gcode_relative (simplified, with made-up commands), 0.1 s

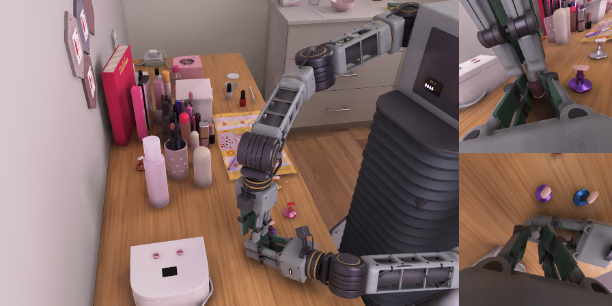R 679 78 797, 0 1 -100, -46 89 1, 23. L 675 85 745, 56 -80 -22, -82 -57 0, 25. Camera 970 671 1520, -28 -75 -60, -94 35 1

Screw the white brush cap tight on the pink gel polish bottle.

T2 G91 G1 X0.0 Y0.0 Z0.0 A0.0 B0.0 C0.0 S18.9
